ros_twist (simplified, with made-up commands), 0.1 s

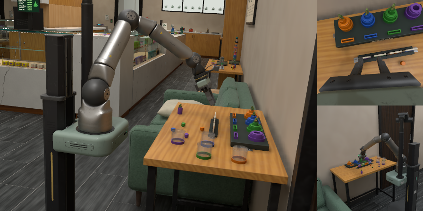R 516 318 109, 49 -3 -87, -7 -100 0, 42. Base. Camera 588 -1315 488, -20 95 -25, 97 22 6

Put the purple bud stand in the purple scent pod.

twist: {linear: {x: -0.211, y: 0.124, z: 0.007}, angular: {x: 0.00, y: 0.11, z: -0.04}}
gripper: {position: 0.042}
cmd_vel: {linear: {x: 0.000, y: 0.000}, angular: {z: 0.00}}
